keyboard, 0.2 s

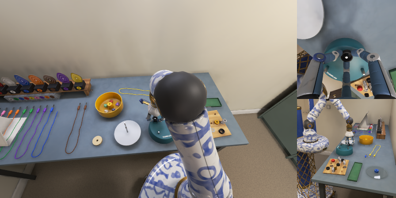R 40 669 373, -1 100 -1, 85 1 53, 26, tips 0 -20 147, 19 11 146, -18 11 147. Base. Head 19 52. Camera 753, 0 79 61, 100 0 0

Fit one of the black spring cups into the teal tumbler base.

> f5 x15 thumb 0 -8 4 index 7 4 4 middle -8 6 4
